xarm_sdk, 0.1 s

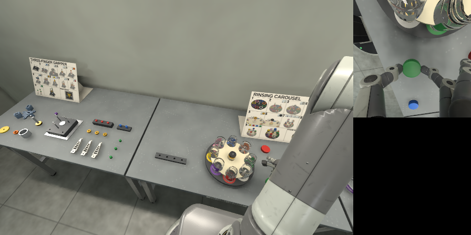R 393 -210 79, 3 0 -100, 98 -21 3, 43, tips 0 -35 175, 30 119 162, 0 31 177, -30 118 162. Base. Camera 17 176 854, 64 17 -75, 25 -97 0
arm.set_servo_cartesian([393.0, -210.3, 78.8, 178.4, -0.1, 77.9])
arm.set_gripper_position(240)
arm.move_thumb(0.0, -35.1, 175.4)
arm.move_index(30.3, 118.8, 162.1)
arm.move_middle(0.0, 31.3, 177.3)
arm.move_ring(-30.3, 118.1, 162.4)
base.move(0.0, 0.0, 0.0)

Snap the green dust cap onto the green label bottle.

arm.set_servo_cartesian([404.1, -196.8, 130.5, 178.6, 0.1, 71.1])
arm.set_gripper_position(156)
arm.move_thumb(0.0, -16.1, 169.6)
arm.move_index(30.3, 110.7, 168.1)
arm.move_middle(0.0, 2.3, 167.4)
arm.move_ring(-30.3, 110.4, 168.3)
base.move(0.0, 0.1, 0.0)
